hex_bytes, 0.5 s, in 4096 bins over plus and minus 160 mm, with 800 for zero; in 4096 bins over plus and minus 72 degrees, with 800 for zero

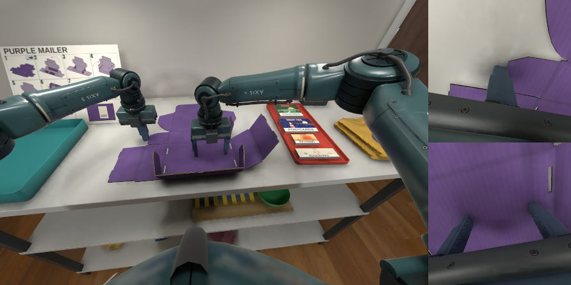R -11 376 374, 0 100 1, 99 0 11, 88. L -254 378 451, -2 100 1, 99 2 11, 0. Base. Head -6 42. Camera 1191, 0 67 74, 100 0 0

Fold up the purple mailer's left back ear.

8008008008008008003267FE90361B7D1802805FEE800800800800800
